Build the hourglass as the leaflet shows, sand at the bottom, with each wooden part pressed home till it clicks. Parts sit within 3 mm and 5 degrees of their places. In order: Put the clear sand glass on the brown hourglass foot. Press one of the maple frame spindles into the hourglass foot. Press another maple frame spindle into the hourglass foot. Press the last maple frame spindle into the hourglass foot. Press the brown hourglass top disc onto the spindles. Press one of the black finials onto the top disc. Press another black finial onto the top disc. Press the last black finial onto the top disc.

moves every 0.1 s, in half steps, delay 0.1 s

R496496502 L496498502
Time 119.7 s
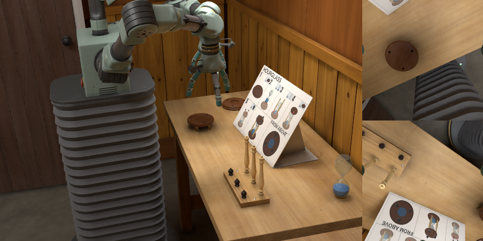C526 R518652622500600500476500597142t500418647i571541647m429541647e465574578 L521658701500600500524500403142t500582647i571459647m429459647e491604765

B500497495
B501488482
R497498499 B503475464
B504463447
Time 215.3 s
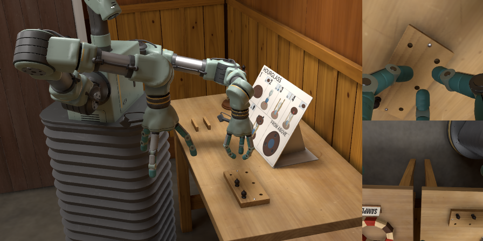C526 R480652514500600500529500596142t500418647i571541647m429541647e413573504 L539707603499600501528499596027t500521646i519489646m482490646e534653672

L475544407
L480532436
L488518463
hold
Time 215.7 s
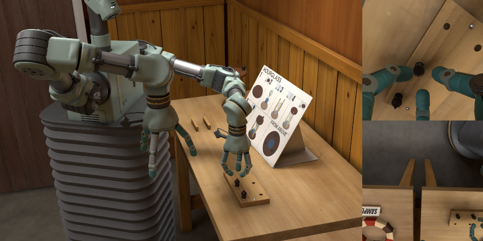C526 R480652514500600500529500596142t500418647i571541647m429541647e413573504 L536713590499600501528500596027t500521646i519489646m482490646e532655660

L495502496499500498500
hold
hold
hold
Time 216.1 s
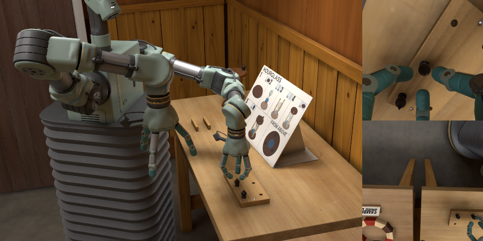C526 R480652514500600500529500596142t500418647i571541647m429541647e413573504 L535714589500600500528500596027t500521646i519489646m482490646e531655660

hold
hold
L500496504
L499498507
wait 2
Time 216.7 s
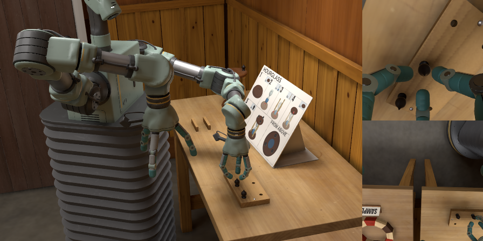C526 R480652514500600500529500596142t500418647i571541647m429541647e413573504 L536714590500600500528500596027t500521646i519489646m482490646e532655660

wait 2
L499510503
L501522502t500497500i497501500m503501500
L501534502t500496500i496502500
L501538502t500496500m503502500
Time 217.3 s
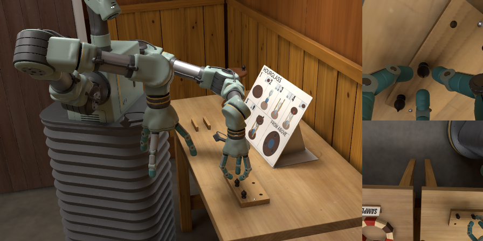C526 R480652514500600500529500596142t500418647i571541647m429541647e413573504 L536716590500600501528500596024t500520646i518490646m483490646e531657660

L499528503t500496500i496502500m503502500
L499516503t500496500i496502500m503502500
Lt500496500m503502500
Lt500501500i501500500m504502500
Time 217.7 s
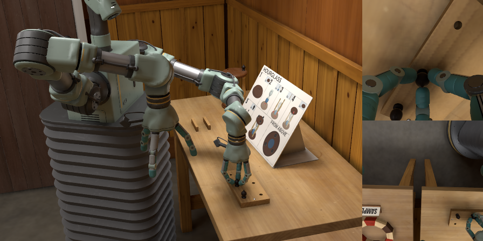C526 R480652514500600500529500596142t500418647i571541647m429541647e413573504 L536720590500600501528500596016t500515647i514492647m486492646e530659660

Lt500494497i492505496m508504496
Lt500487493i483510490m516509490
Lt500486493i482510489
Li483509490
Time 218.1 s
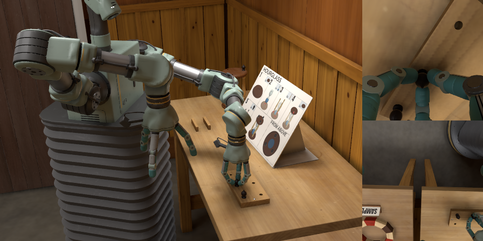C526 R480652514500600500529500596142t500418647i571541647m429541647e413573504 L536721590500600501528500596013t500514646i513493646m488493646e530659660

Lt500488494
hold
L499494503
L499484503
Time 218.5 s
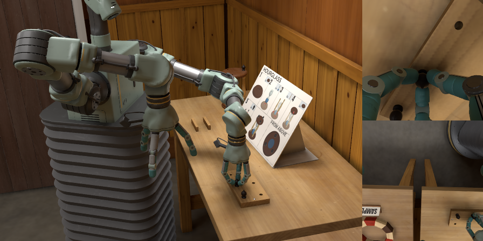C526 R480652514500600500529500596142t500418647i571541647m429541647e413573504 L536721590500600500528500596012t500514646i513493646m488493646e530659660

L500470504
L499452512
L500438527
L502428557
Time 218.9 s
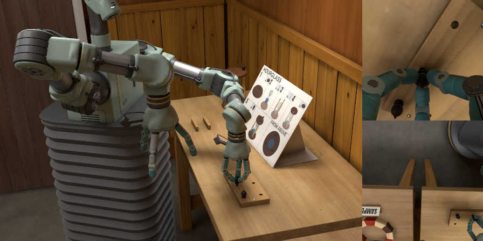C526 R480652514500600500529500596142t500418647i571541647m429541647e413573504 L536715591500600500528500596012t500514646i513493646m488493646e532656661

L505424589i484508491m513509492
L508426620
L508432638
L509438648t500486493i482510489m515510490
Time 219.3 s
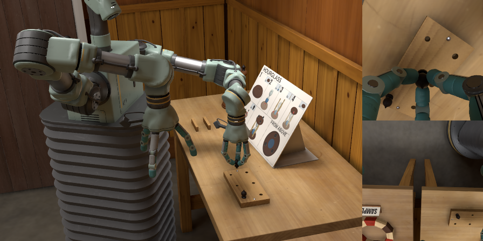C526 R480652514500600500529500596142t500418647i571541647m429541647e413573504 L537705606500600500528500596012t500514646i513493646m488493646e535649676

L508444651t500484492i479511487m518512488
L509448653t500482490i477512485m520513486
L510452655
L509454657t500488494i484509490m513510491
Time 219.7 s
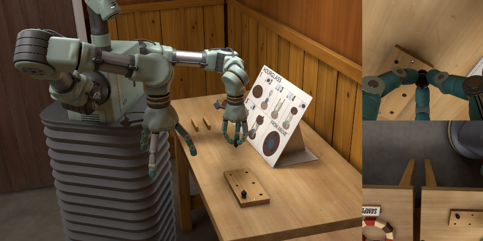C526 R480652514500600500529500596142t500418647i571541647m429541647e412573504 L539697628500600500528500596012t500514646i512493646m488493645e534644698

L509456657
L509458657i484508491m513509491
L509460657
L509462657
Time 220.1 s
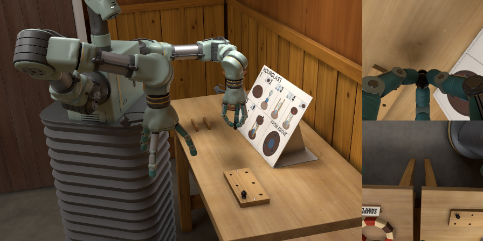C526 R480652515500600500529500596142t500418647i571541647m429541647e412573504 L541690652500600500528500596012t500514646i512493646m488493645e527638721

L509462657
L509464657
L511464656
L509468657
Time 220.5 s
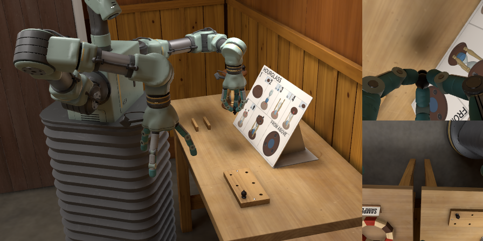C526 R480652515500600500529500596142t500418647i571541647m429541647e413573504 L543685676500600500528500596012t500514646i512493646m488493645e515633740

L509470657
L509470657
L509472657
L509472657
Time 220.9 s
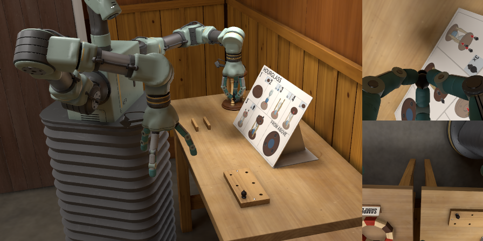C526 R480651515500600500529500596142t500418647i571541647m429541647e413573504 L545681699500600500528500596012t500514646i512493646m488493645e500630754

L509474657
L509476657
L509476657i485509491
L507478658
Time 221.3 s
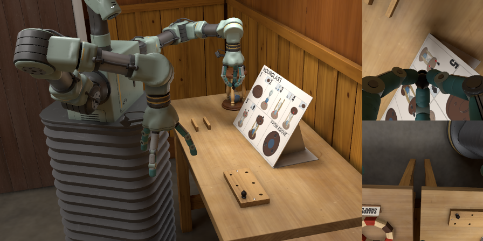C526 R480651515500600500529500596142t500418647i571541647m429541647e413573504 L547678723500600500528500596012t500514646i512493646m488493645e488628761

L507480658
L507482658
L509484657
L508486651
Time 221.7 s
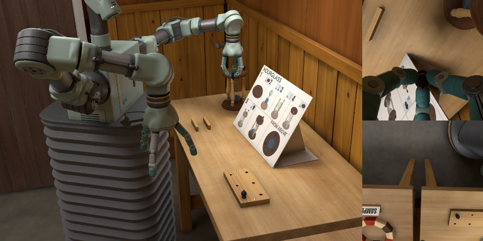C526 R480651515500600500529500596142t500418647i571541647m429541647e413573504 L548675747500600500528500596012t500514646i512493646m488493645e481628764

L506490639t500487493i484510490m514510491
L503492611t500485492i481511488m517511489
L501494580t500483491i479512486m519512487
L500496547t500485492i481511488m517511489
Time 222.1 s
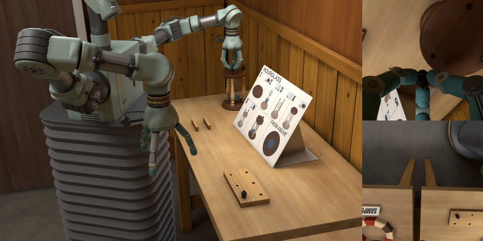C526 R480651515500600500529500596142t500418647i571541647m429541647e413573504 L550674766500600500528500596012t500514646i512493646m488493645e480628765

Lt500488494i485509491m513509492
hold
hold
hold
hold
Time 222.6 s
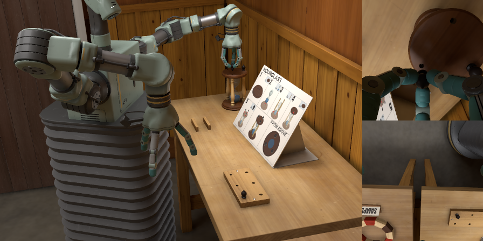C526 R480651515500600500529500596142t500418647i571541647m429541647e413573504 L550674769500600500528500596012t500514646i513493646m488493645e480628765

hold
L497496495
hold
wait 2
L496496497
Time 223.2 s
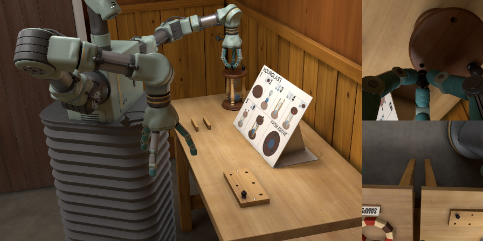C526 R480651515500600500529500596142t500418647i571541647m429541647e413573504 L550674769500600500528500596012t500514646i513493646m488493645e480628765

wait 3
L497500499
L497506499503500501500
L496510497504500503500
L498514496505500504500
L498514496505500504500
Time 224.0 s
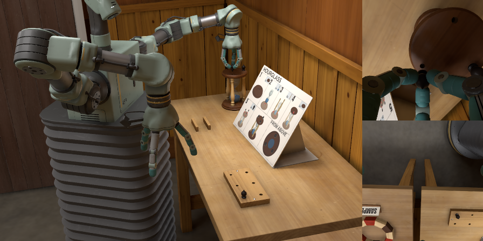C526 R480651515500600500529500596142t500418647i571541647m429541647e413573504 L550675769499600501528499596012t500514646i513493646m488493645e481628764

L499512498505500504500
L497510499
L497508499503500501500
L497508499
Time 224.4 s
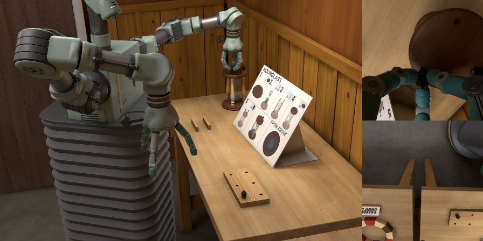C526 R480651515500600500529500596142t500418647i571541647m429541647e413573504 L550678769497600503528498596012t500514646i513493646m488493645e481628764

L497508499
L496508497
L496506497
hold
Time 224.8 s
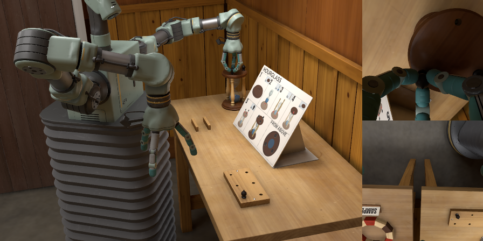C526 R480651515500600500529500596142t500418647i571541647m429541647e413573504 L550679769497600504528497596012t500514646i513493646m488493645e481628764

L497500499
hold
hold
hold
L498498496
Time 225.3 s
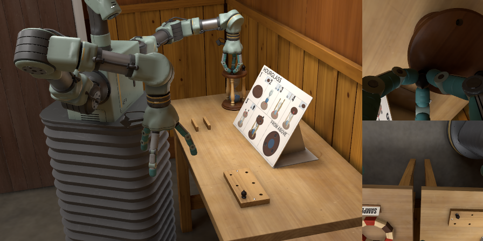C526 R480651515500600500529500596142t500418647i571541647m429541647e413573504 L550680769497600504528497596012t500514646i513493646m488493645e481628764

L499502498
L497506499
L497508499
L497510499t501486493i482511489m514511491
L497514499t501484491i480512487m517512489
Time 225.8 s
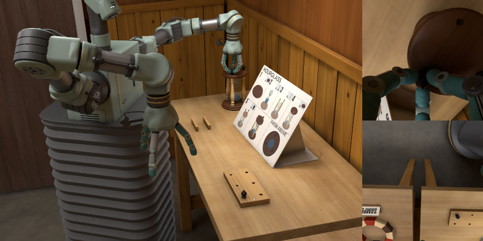C526 R480651515500600500529500596142t500418647i571541647m429541647e413573504 L550681769497600504528497596012t500514646i513493646m488493645e481629764

L497516499t501482490i478513485m519513488
L497520499t501482490
L497520499t501482490m518512488
L498498501t500483490i478512485m521511486
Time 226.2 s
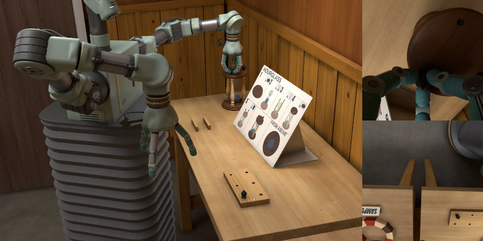C526 R480652515500600500529500596142t500418647i571541647m429541647e413573504 L549681769498600504528497596011t500514646i512494645m488494645e481629764

hold
hold
hold
L497500499
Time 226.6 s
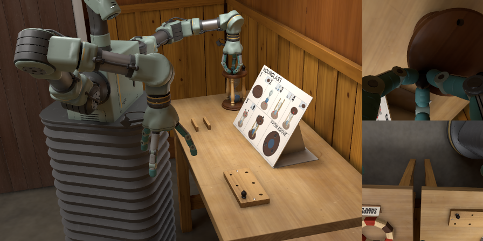C526 R480651515500600500529500596142t500418647i571541647m429541647e413573504 L550681769497600504528497596012t500514645i513494645m489493645e481629764

hold
Lt500490495i487507493m512507493
L496498497t500499500i499501500m501501500
L496496497t500501500i501499500m499499500
Lt500502500i502499500m498499500
L497492499t500503499i503498499m497498499
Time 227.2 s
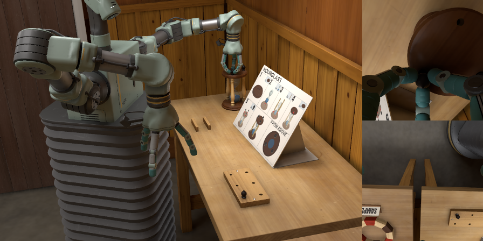C526 R480651515500600500529500596142t500418647i571541647m429541647e413573504 L550681769497600504528497596016t500517646i515493646m487493645e481629764

L497478499m498498500
L498462496t500502500
L498446492t500502501i502498501m498498501
L497440477t500502501m497498501
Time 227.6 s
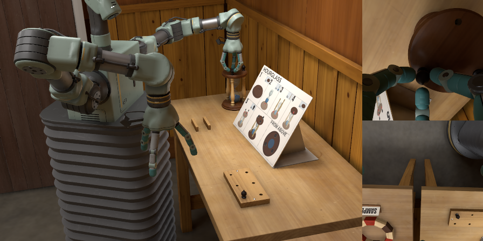C526 R480651515500600500529500596142t500418647i571541647m429541647e413573504 L550677769497600504528497596022t500519646i517491645m485491645e481628764

L496442448t500502501i502498501m497499501
L496454414m497499501
L495472381499500498500t500501500
L495488359t500501500
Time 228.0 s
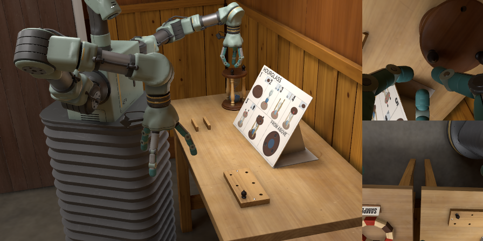C526 R480651515500600500529500596142t500418647i571541647m429541647e413573504 L550670759497600504528497596027t500521647i519490646m482489646e483627763

L495500345
L495508341
L495514341
L493518342
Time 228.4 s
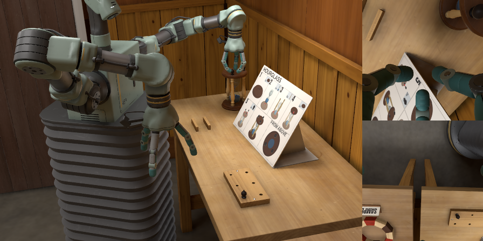C526 R480651515500600500529500596142t500418647i571541647m429541647e413573504 L549671735498600504528497596027t500522647i519489646m481489646e488628761

L495520341
L495522341497500499500
L495524341e582516445
L493524342
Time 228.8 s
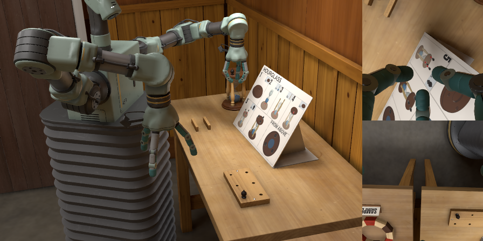C526 R480651515500600500529500596142t500418647i571541647m429541647e413573504 L549674711498600504528497596027t500522647i519489646m481489646e498631755

L494524344
L494526344497500499500
L494528344
L494528344
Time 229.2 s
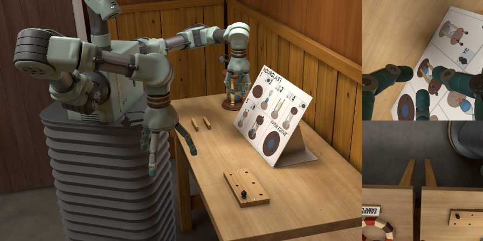C526 R480652515500600500529500596142t500418647i571541647m429541647e413573504 L548679687498600503528498596027t500522647i519489646m481489646e512634743

L494528344
L494528344497500499500
L491530343
L492532344
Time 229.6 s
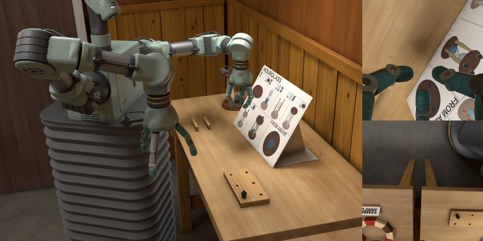C526 R480652515500600500529500596142t500418647i571541647m429541647e413573504 L548683664498600502528498596027t500522647i519489646m481489646e524639726

L490532345
L490534345e551522363
L490536345e543518361
L490536345
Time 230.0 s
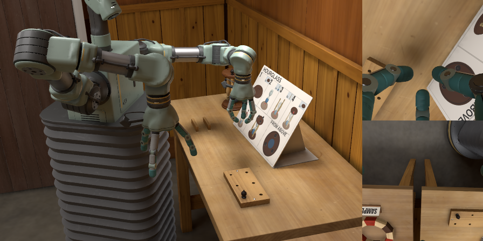C526 R480652515500600500529500596142t500418647i571541647m429541647e413573504 L547689640498600502528498596027t500522647i519489646m481489646e533643706

L488538346496500497500
L488538349
L488542349e507518357
L486544350
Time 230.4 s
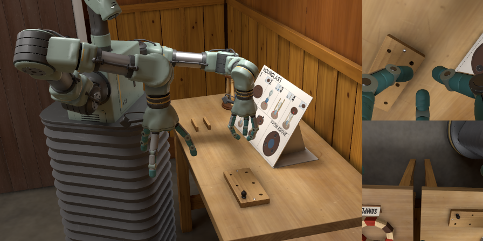C526 R480652514500600500529500596142t500418647i571541647m429541647e412573504 L545695616499600501528499596027t500522647i519489646m481489646e536646685

L484546351
L483550353e481512354
L481554354e472514353
L480556360
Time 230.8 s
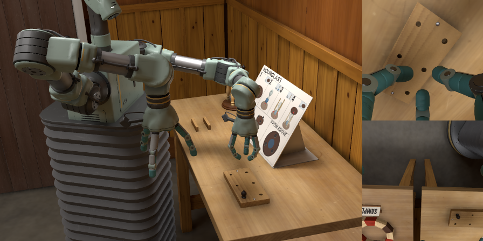C526 R480652514500600500529500596142t500418647i571541647m429541647e413573504 L543703593499600501528499596027t500522647i519489646m481489646e534648662

L480558369
L479554389
L482544417496500497500e461516410
L487530448e474504441
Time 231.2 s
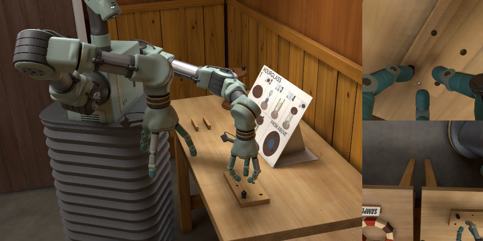C526 R480652514500600500529500596142t500418647i571541647m429541647e413573504 L540712575499600501528499596027t500522647i519489646m481489646e527651644

L493516472
hold
hold
hold
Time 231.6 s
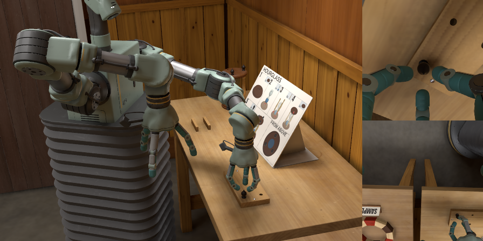C526 R480652515500600500529500596142t500418647i571541647m429541647e413573504 L540714571500600500528500596027t500522647i519489646m481489646e526651640

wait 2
L497496504
L499496507
hold
L499498507
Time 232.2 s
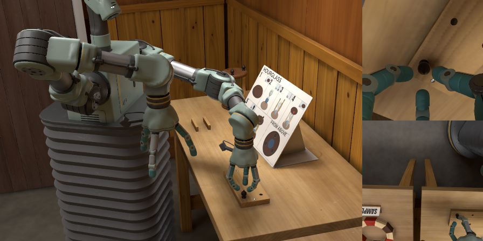C526 R480652514500600500529500596142t500418647i571541647m429541647e413573504 L540714571500600500528500596027t500522647i519489646m481489646e526651641

hold
hold
L497510504
L497524504t500496500i497501500m503502500
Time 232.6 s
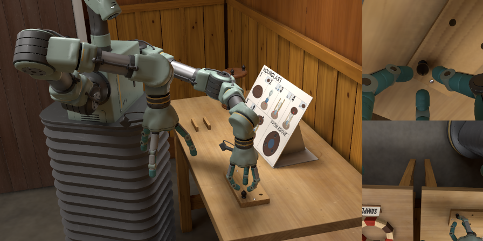C526 R480652514500600500529500596142t500418647i571541647m429541647e413573504 L540714571500600500528500596027t500522647i519489646m481489646e526651641

L497536504t500495500i497502500m504502500
L497538504t500495500i496502500m504502500
L497528504t500495500i496502500m504502500
Lt500495500i496502500m504502500
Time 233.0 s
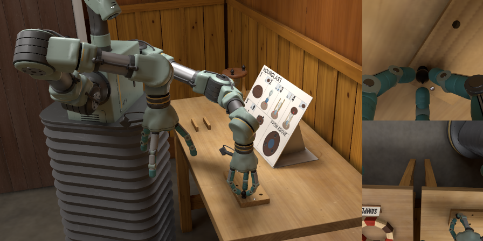C526 R480652514500600500529500596142t500418647i571541647m429541647e413573504 L540720572500600500528500596018t500516647i515491646m485491646e525655641

Lt500495500i496502500m504502500
Lt500497498i496502498m504503498
Lt500490494i488507492m513508492
Lt500484490i480512486m521512485
Lt500482490i478513485m523513484
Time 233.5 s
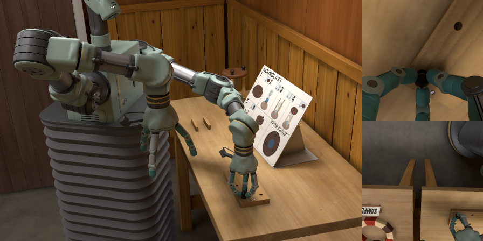C526 R480652514500600500529500596142t500418647i571541647m429541647e413573504 L540721572500600500528500596013t500513646i513493646m487493646e525655641

hold
hold
L496484502i478511486
L497470504
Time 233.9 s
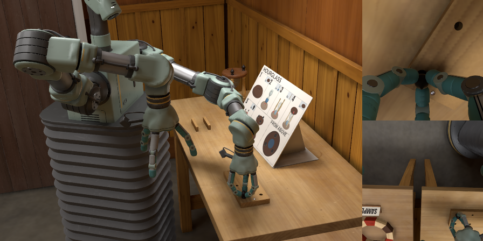C526 R480652514500600500529500596142t500418647i571541647m429541647e413573504 L540721572500600500528500596012t500513646i513493645m488493646e525655641

L497458513
L497454529
L498452562
L497452594
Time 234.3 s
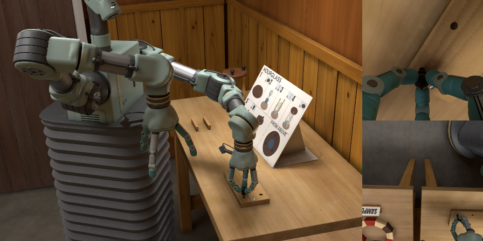C526 R480652514500600500529500596142t500418647i571541647m429541647e413573504 L539715573500600500528500596012t500513646i513493645m488493646e527652645

L497450625
L494450645
L492452655
L491452658
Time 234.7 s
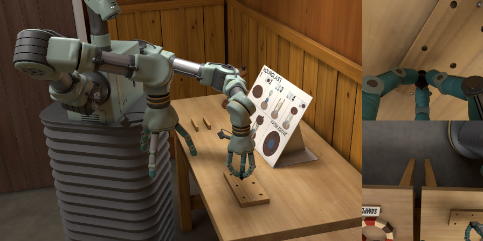C526 R480652515500600500529500596142t500418647i571541647m429541647e413573504 L539708591500600499528501596012t500513646i513493645m488493646e534649665

L491454658
L491454658
L491454658
L491454658
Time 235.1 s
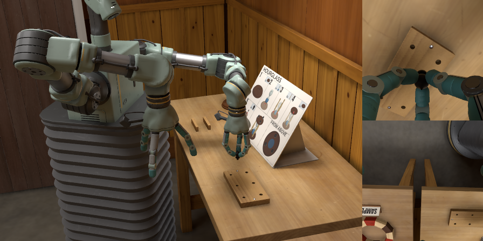C526 R480652514500600501529500596142t500418647i571541647m429541647e412573504 L538702615500600499528500596012t500513646i513493645m488493646e536645688

L493454657
L491456658
L491456658
L491456658
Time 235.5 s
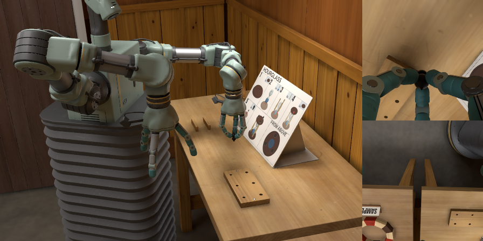C526 R480652515500600500529500596142t500418647i571541647m429541647e412573504 L537695638500600499528500596012t500513646i513493645m488493646e531640711

L493456657
L493458657
L494458658
L494458658
